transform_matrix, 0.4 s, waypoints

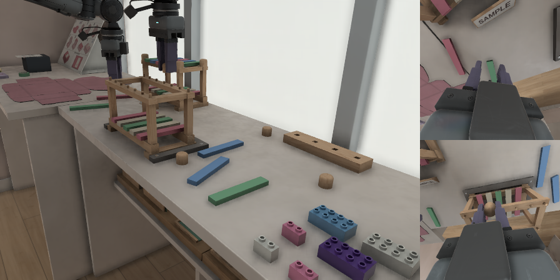R 308 31 172, 1 0 -100, 0 -100 0, 25. L 286 326 96, 0 -1 -100, -61 -79 0, 38. Base. Camera -133 -715 308, 58 73 -36, 79 -61 2
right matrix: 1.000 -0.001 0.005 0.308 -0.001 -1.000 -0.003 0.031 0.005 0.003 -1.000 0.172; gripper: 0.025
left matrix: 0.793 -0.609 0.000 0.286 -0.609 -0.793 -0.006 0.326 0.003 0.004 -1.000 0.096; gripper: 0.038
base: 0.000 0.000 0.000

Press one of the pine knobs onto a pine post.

right matrix: 1.000 -0.006 -0.003 0.281 -0.006 -1.000 -0.001 0.107 -0.003 0.001 -1.000 0.173; gripper: 0.000
left matrix: 0.920 -0.391 0.002 0.314 -0.391 -0.920 0.001 0.411 0.001 -0.002 -1.000 0.062
